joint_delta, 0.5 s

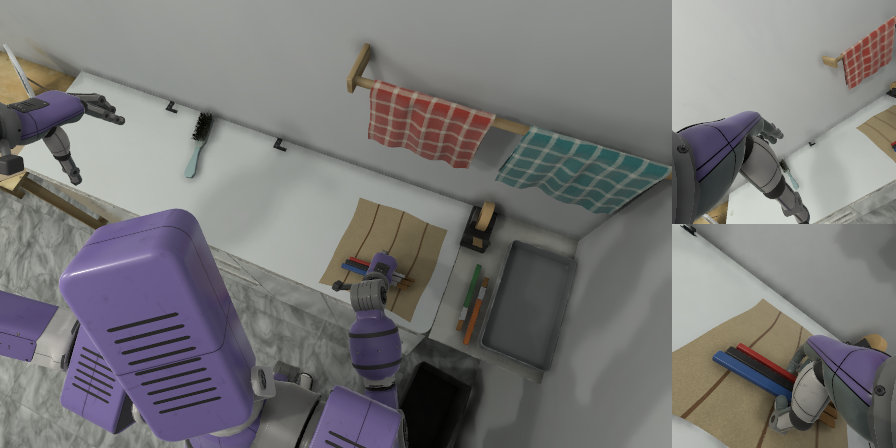R joints 19 11 -26 111 -7 -73 30, 427 -92 802, 0 0 -100, 100 -1 0, 21, tips 17 22 107, 17 70 108, 6 45 65, -10 42 57. L joints 43 119 24 104 120 -92 24, 309 349 1402, 0 0 -100, -100 0 0, 96, tips 15 12 123, 21 -106 124, 4 -106 125, -13 -107 122. Torso joints 485. Base. Camera 144 -190 1965, 30 21 -93, 39 -92 -8

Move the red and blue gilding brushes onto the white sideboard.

R504514487489503511519485t500502499i500495498m500500500r500500500 L501500500500500499500500 B500500500
